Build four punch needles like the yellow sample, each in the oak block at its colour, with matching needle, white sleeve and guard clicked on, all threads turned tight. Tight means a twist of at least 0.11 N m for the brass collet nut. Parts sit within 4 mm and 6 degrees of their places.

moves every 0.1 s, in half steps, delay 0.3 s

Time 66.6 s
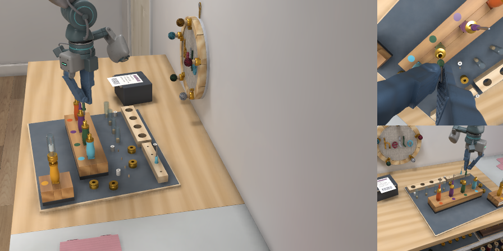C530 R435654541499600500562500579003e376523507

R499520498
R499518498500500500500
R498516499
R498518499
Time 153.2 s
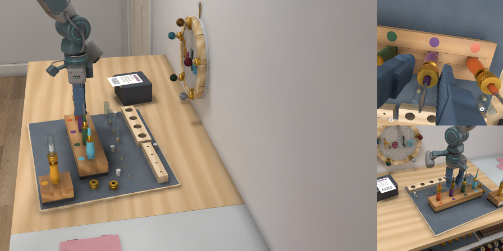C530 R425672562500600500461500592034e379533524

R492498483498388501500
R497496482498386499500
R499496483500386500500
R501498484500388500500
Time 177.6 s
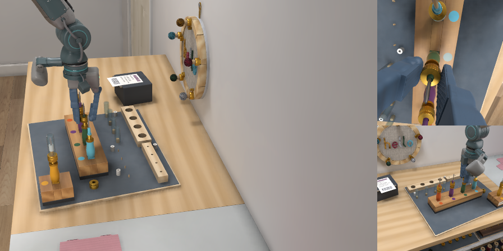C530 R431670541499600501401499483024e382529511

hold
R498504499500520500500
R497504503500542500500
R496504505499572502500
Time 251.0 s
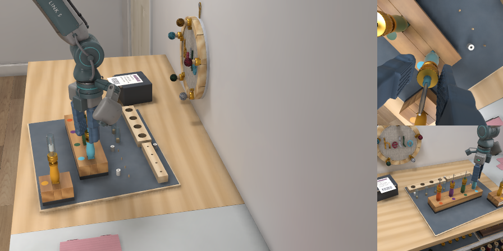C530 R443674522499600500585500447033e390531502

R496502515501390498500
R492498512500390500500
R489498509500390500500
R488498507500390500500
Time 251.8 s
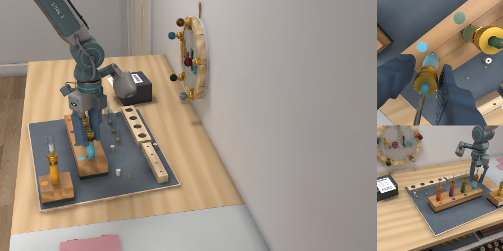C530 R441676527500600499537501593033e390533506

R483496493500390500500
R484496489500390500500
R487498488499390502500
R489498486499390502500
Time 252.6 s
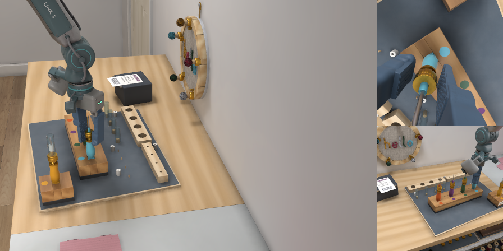C530 R436676525500600501404500528033e388531505

R503498484500390500500
R506498487500390500500
R510498488500390500500
R511496491498392499500
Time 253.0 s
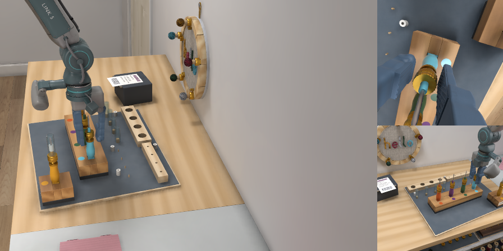C530 R436676522500600500414500449033e389531503

R510496493498400499500
R509498498500426500500
R505498504500452500500
R501498502501476498500
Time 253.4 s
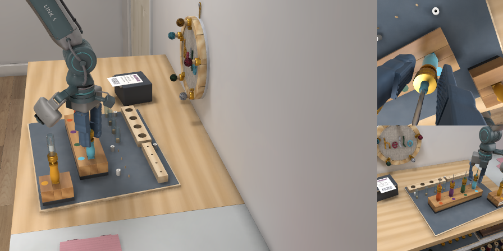C530 R439676520499600500468500405033e390531502

hold
hold
hold
hold
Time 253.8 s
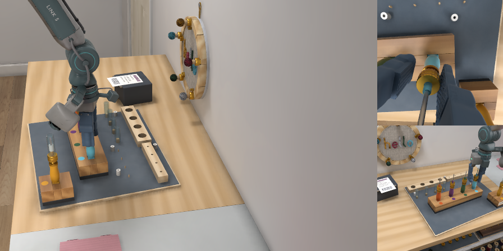C530 R440676521500600500499500400033e390532502

R498498499500500500467
hold
hold
hold
hold
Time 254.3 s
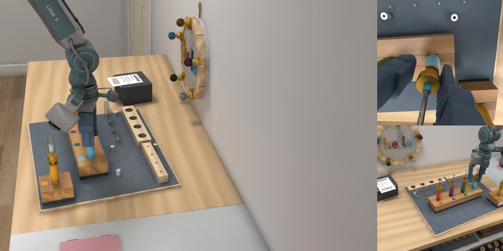C530 R440676521500600500499500400022e390532502

hold
R497496497498510499500
R495496496498526499500
R492498498498554501500
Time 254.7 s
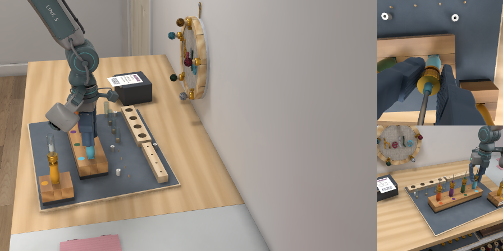C530 R440676521500600501499501400021e390532502

R490498499499584502500
R489498501498602499500
R489498503498610499500
R490500505498612501500
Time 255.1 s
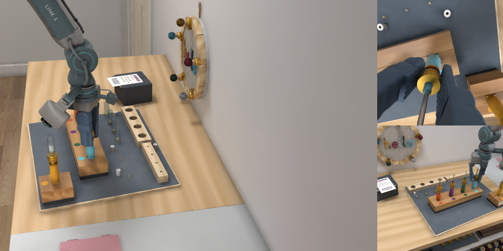C530 R439676521499600501462501408021e390531503

R492500506499612502500
R494500507499612502500
R496500507499614502500
R496500507501614502500
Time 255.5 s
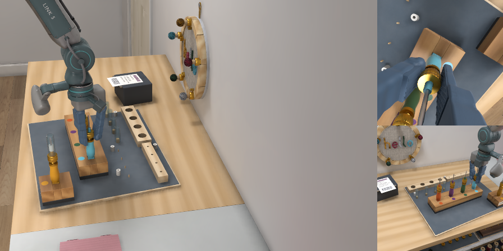C530 R437676523501600500411501454021e389531503

R498500508501612502500
R500500506501612502500
R502500507501614502500
R503500505501614502500
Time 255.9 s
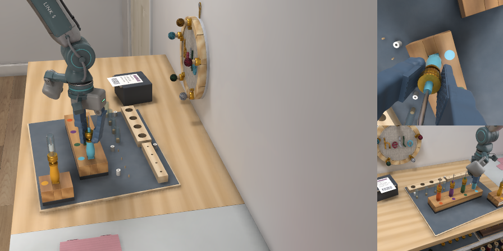C530 R438676525501600500410501544021e388531505

R505500504502612501500
R506500502504612501500
R506500500504614501500
R505500497504614501500
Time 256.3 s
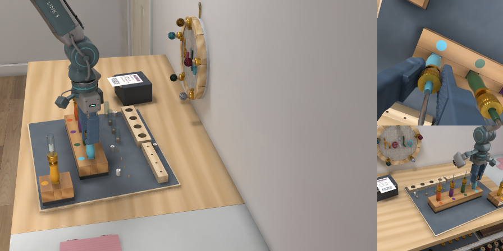C530 R439676526501600499471501596021e389532506

R506500495502612499500
R506500495502612499500
R504500493502614499500
R502500492502612499500
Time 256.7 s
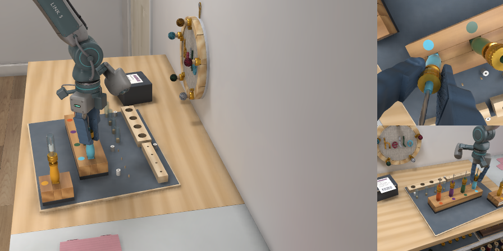C530 R442676526500600499551501586021e390533506

R500500492502610499500
R496500493500594500500
R496500499501566498500
R497500503501540498500
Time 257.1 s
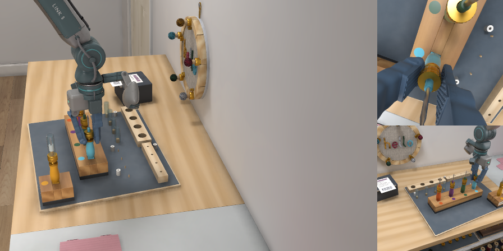C530 R443676524500600500594500533022e391533505

R498500506501520498500
hold
hold
R498500506502504499511
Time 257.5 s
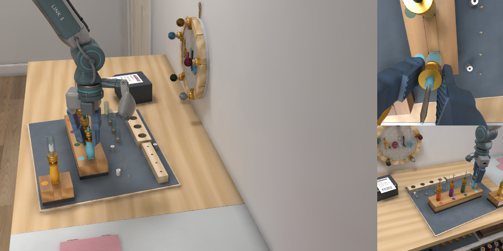C530 R443676522499600499600501493022e391533504

hold
hold
hold
R499496502
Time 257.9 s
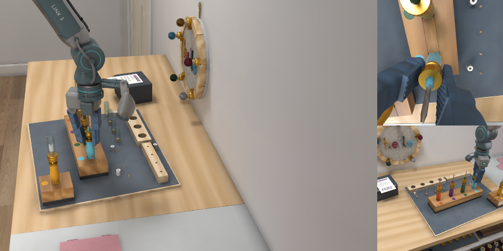C530 R443676523500600500600500492026e391533504

R502488499
R502476499500500500500
R501454498
R501434498
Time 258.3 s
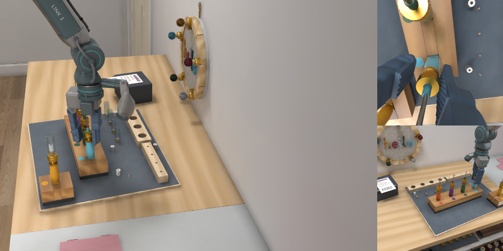C530 R443676524500600500600500491033e391533504

R499416498
R501404498
R502404499500494500500
R507414498500486500500
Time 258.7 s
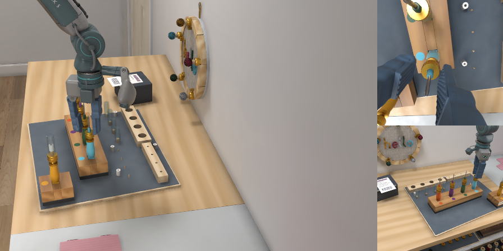C530 R443663523500600500600500491033e384527501

R520434495499476502500
R531456494499468502500
R535482494500464500500
R535502494500462500500
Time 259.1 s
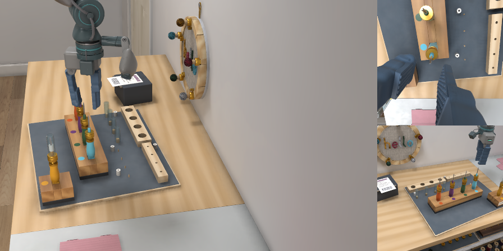C530 R446645523500600500600500501033e376521497

R528526496500454500500
R522546496500444500500
R516560496501432498500
R511564497501424498500
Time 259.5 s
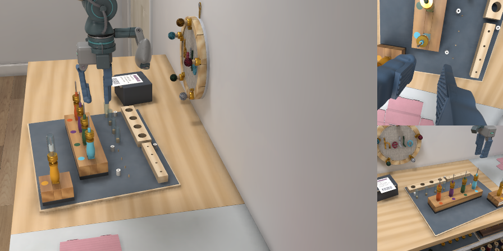C530 R453645522499600500595501531033e381524498

R507564498501420498500
R505564497501418498500
R503566497500418500500
R502568499500422500500
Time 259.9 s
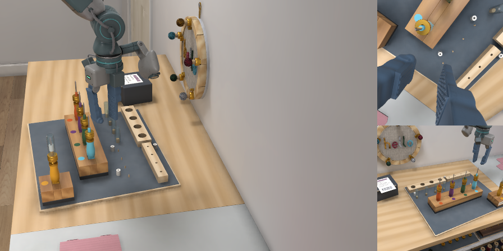C530 R456659522500600500565501576033e389530500

R502570499501426498500
R501570498501432498500
R499566498500446500500
R500560500500460500500
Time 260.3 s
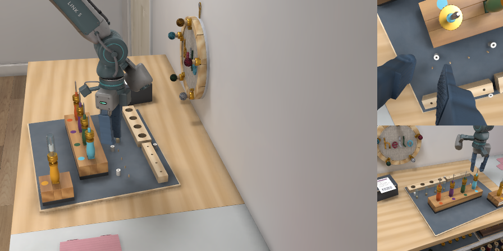C530 R457672522500600500518500598033e395536502

R500550500500474500500
R498538499501486498500
R497526497501494498500
R497518497
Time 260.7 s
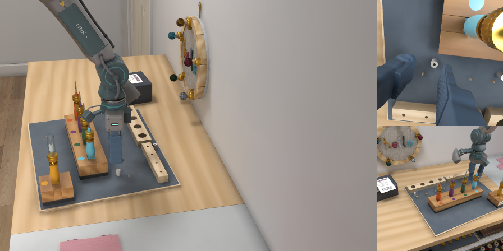C530 R458687522500600500481500598033e403545504

R499508498
R500500500500500500500
R498498499
hold
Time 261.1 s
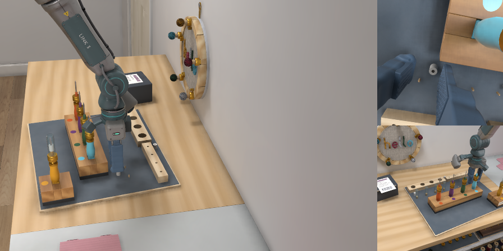C530 R458693522500600500477500597033e406549505

hold
hold
R499496498500500500490
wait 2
R498498499
hold
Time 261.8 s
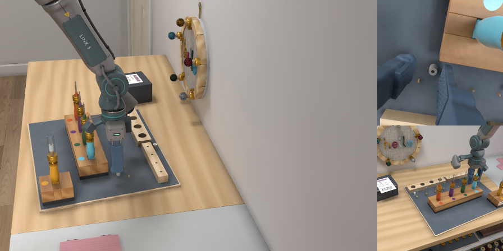C530 R458693522500600499476501597033e406549505

hold
R498500499
R498504499
R499510498
R499518498
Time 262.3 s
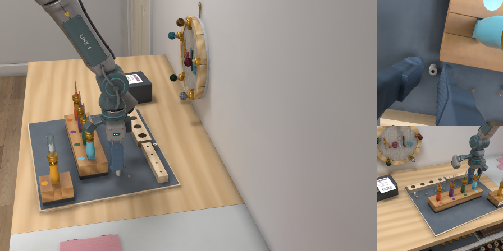C530 R458693522500600499476501597023e406550505

R499522498
R499522498
R499516496
R499510496
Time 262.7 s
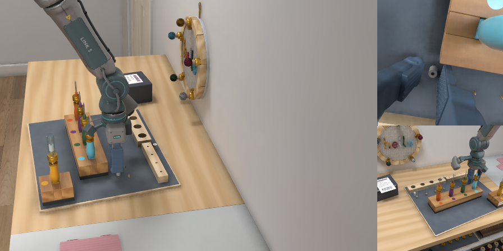C530 R458696522500600499476501597023e407551506

hold
R499498498
hold
hold
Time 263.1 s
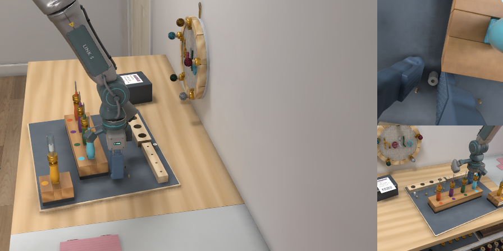C530 R458700521500600499476501597023e409554506

R499498498502500501478
hold
hold
hold
hold
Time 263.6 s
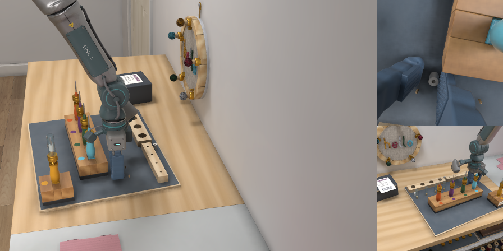C530 R458700521499600500477500597023e409554506

hold
R498494499
R498484499
R498464499
R498444499
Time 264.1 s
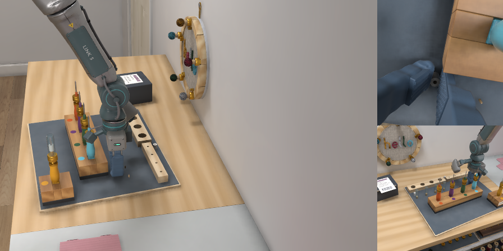C530 R458700521500600500476500597010e409554506

R496422499
R494404498
R492394500
R487390500502500501500
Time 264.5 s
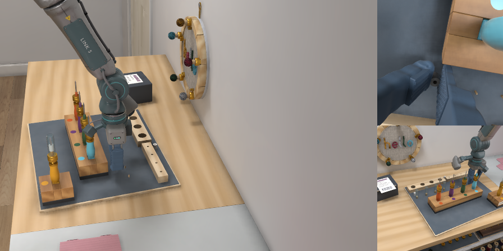C530 R458691521500600500476500597010e404546504

R480392503
R474394503501500502500
R465408504501500502500
R457424506
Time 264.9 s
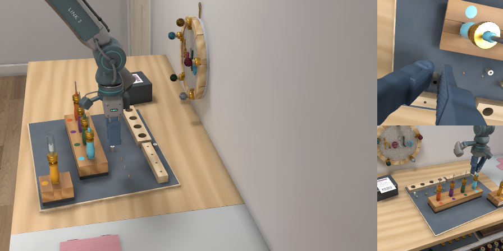C530 R456669521500600501476499597010e392532500

R450444508
R445464509501500502500
R450486508
R461506505
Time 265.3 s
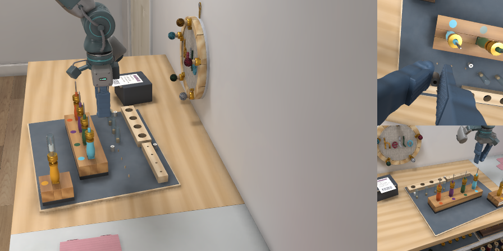C530 R448650523500600502476498597010e378522498

R477516501
R489516501
R496510499
R496504499
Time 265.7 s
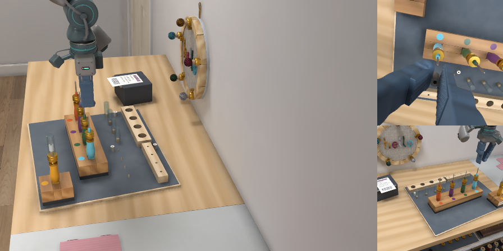C530 R439649525499600503476497597010e374520498

hold
hold
hold
R501502496
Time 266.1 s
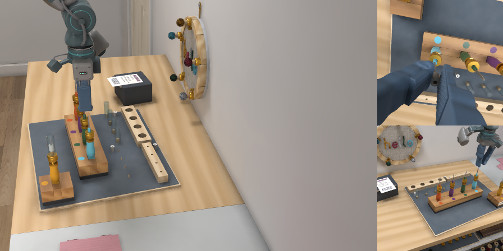C530 R438651525499600503476497597010e375520498

R501508496498500499500
R501514498
R498518499
R499518498
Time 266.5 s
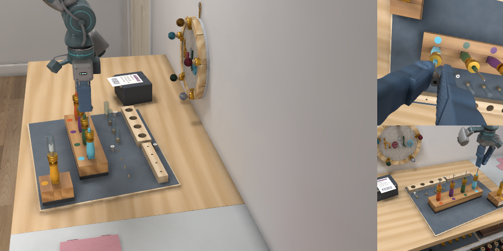C530 R439652525499600502476498597010e376521498

R499518498
R499522498
R498528499
R498528499
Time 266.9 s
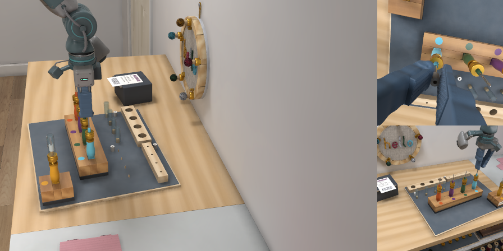C530 R439657525499600502476498597010e378523499

R498524499
R499516498
R497510497
hold
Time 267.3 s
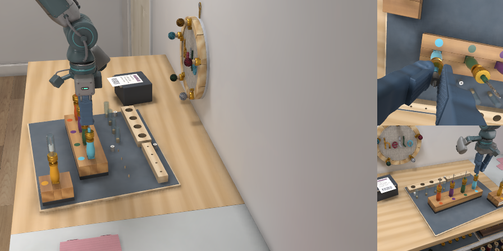C530 R439663525499600502476498597010e382525501

hold
hold
R498500499500500500512
hold
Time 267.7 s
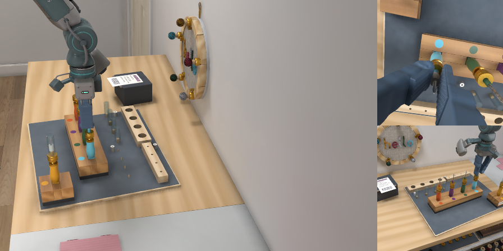C530 R439664525499600502476498597010e383526501

hold
hold
R498492499
R498482501
R498470501
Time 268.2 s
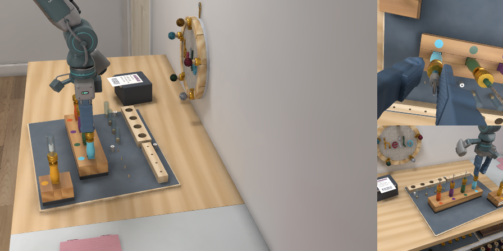C530 R439665525499600502476498597022e383526501

R498456501
R498450499
R500452500
R509466505
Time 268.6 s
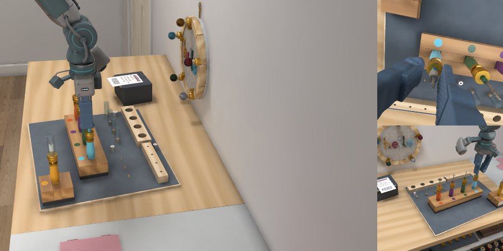C530 R438660525499600502476498597022e379523500

R519484514500498500500
R534504525
R548524535500496500500
R559540542500494500500
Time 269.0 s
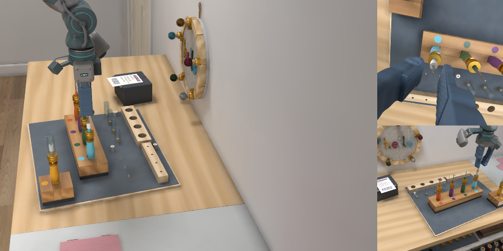C530 R440652526499600502476498597022e377522500

R564550546500492500500
R565554548501492498500
R565558548501490498500
R566560546499490498500
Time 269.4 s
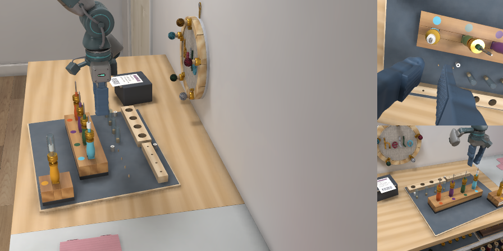C530 R451658534498600501473498596022e388532506

R566562546499490498500
R564560546501490496500
R560560543501490496500
R556556537501492498500
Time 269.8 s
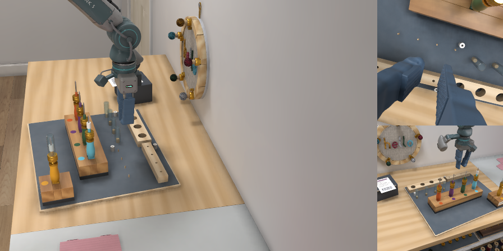C530 R464670543498600500467499594022e398544513

R547550532501494498500
R536540525
R528532519
R518524511
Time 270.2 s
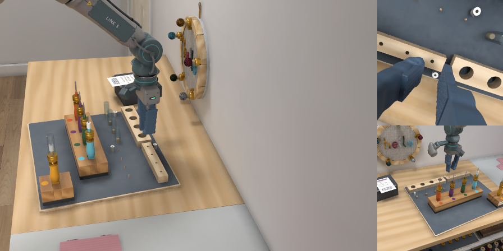C530 R477683553499600499460500592022e408562520

R508518507
R501508502
R500500500
hold
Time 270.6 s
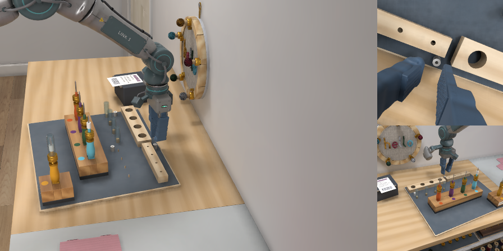C530 R484691557499600499459500591022e413574522

hold
hold
hold
R497496495
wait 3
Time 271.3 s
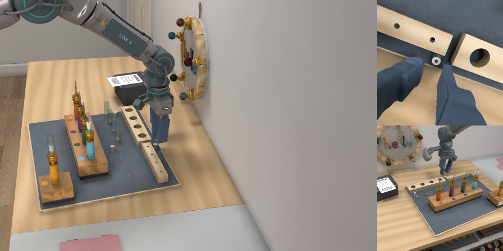C530 R485693558500600500459500591022e413575523

R499500498
R499506498
R499514498
R499522498
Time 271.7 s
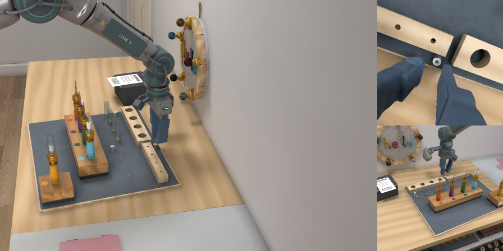C530 R485693558500600500459500591022e413575523

R499522498
R499518498
R499512496
R499508496
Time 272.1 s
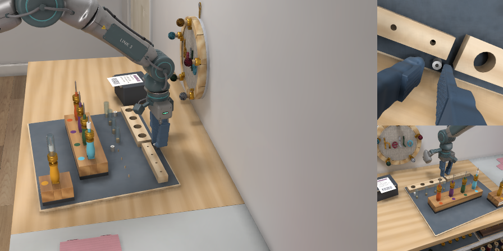C530 R485698558500600500459500591022e414578523

hold
hold
R498498499500498500478
hold
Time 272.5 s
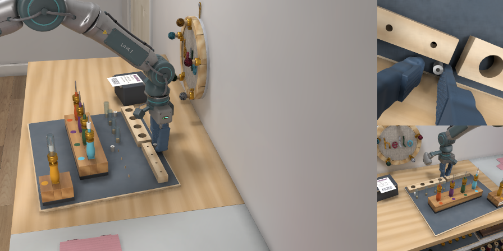C530 R485700557500600500459500591022e415580523

hold
hold
R497498497
hold
hold
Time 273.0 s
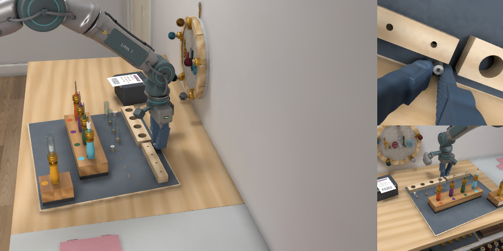C530 R485700557500600500459500591011e415580523

R499490498
R499478498
R495458496
R487442494
